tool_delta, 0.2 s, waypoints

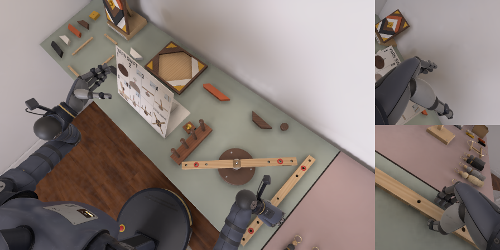R 184 990 -4, 13 98 16, 78 0 -63, 41, tips 15 19 124, 21 75 125, 4 75 125, -13 76 122, -28 78 110. L -351 523 369, 96 9 26, 26 -3 -96, 96, tips 15 12 123, 21 -106 124, 4 -106 125, -13 -107 122, -28 -104 102. Base. Camera 1014, -16 92 36, 99 17 0

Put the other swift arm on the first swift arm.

R499500506500500500501t500499500i500500500m500500500r500500500l500500500 L500500500500500500500t500500500 B500500500
